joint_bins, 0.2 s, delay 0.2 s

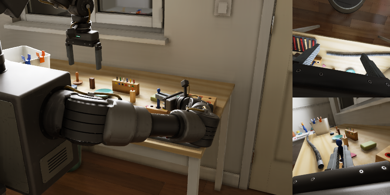R joints 66 33 -79 58 -7 43 -115, 737 -148 106, 37 93 -6, 93 -38 0, 11. L joints 153 -4 -134 100 -30 54 -161, 456 26 312, 0 0 -100, 0 100 0, 110. Torso joints 568. Camera -483 -691 699, 82 41 -41, 44 -90 -1

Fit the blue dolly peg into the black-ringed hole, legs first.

127 126 127 123 129 131 127 0 128 128 128 128 128 128 128 255 128
